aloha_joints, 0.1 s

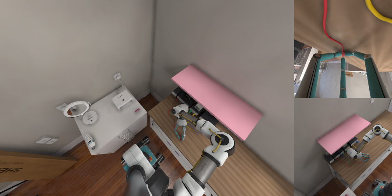R joints 108 2 -125 94 124 -97 141, 427 -87 777, -45 -59 -67, 56 -77 31, 14, tips 0 -13 200, 11 7 199, -11 7 199. Torso joints 254. Base. Camera 130 46 1758, 30 36 -89, 76 -65 0
[1.883, 0.032, -2.179, 1.643, 2.162, -1.700, 2.466, 0.08, 0.000, -0.013, 0.200, 0.011, 0.007, 0.199, -0.011, 0.007, 0.199, 0.254, 0.000, 0.000, 0.000]

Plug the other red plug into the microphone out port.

[1.875, 0.029, -2.182, 1.636, 2.156, -1.697, 2.464, 0.08, 0.000, -0.013, 0.200, 0.011, 0.007, 0.198, -0.011, 0.007, 0.199, 0.254, 0.000, 0.000, 0.000]
